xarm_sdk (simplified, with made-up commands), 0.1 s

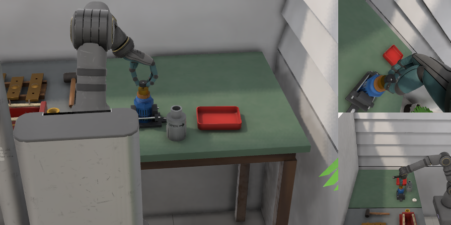R 461 -136 138, 0 1 -100, -6 -100 -1, 17, tips 13 23 104, 20 53 105, 5 52 105. Base. Camera -970 -88 935, 84 -7 -53, -9 -100 -1
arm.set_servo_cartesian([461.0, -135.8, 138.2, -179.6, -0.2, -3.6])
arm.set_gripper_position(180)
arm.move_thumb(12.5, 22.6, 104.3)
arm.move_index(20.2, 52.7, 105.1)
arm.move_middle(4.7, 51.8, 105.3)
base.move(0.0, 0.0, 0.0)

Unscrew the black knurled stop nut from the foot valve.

arm.set_servo_cartesian([461.1, -134.5, 138.1, -179.6, -0.2, 36.2])
arm.set_gripper_position(21)
arm.move_thumb(13.6, 37.1, 100.3)
arm.move_index(19.2, 46.0, 103.2)
arm.move_middle(4.8, 43.8, 102.3)
base.move(-0.1, 0.0, 0.0)
